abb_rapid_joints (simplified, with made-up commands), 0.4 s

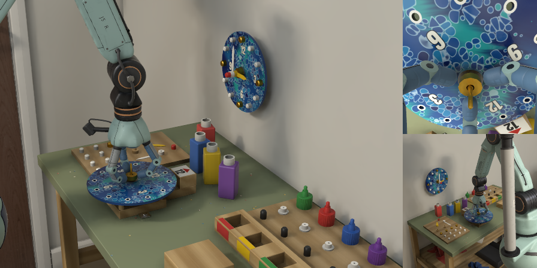R joints 8 22 129 3 21 -37, 351 -56 68, 0 0 -100, 90 43 0, 32, tips 0 -24 133, 21 12 132, -20 12 132. Torso joints 278. Base. Camera -145 -1325 779, 43 81 -41, 88 -47 1
MoveAbsJ [8.4,22.5,128.9,2.9,20.9,-36.8], v10, fine, tool0;
g_MoveTo 32.3;
Set_thumb [0.0,-24.2,132.7];
Set_index [21.2,12.4,132.4];
Set_middle [-20.5,11.9,132.2];
Set_torso [278.1];
Set_base [0.0,0.0,0.0];

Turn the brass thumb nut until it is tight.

MoveAbsJ [8.5,22.4,129.0,3.6,20.8,-88.6], v10, fine, tool0;
g_MoveTo 32.1;
Set_index [21.3,12.5,132.3];
Set_middle [-19.8,12.5,132.1];
Set_base [-0.1,-0.1,0.0];
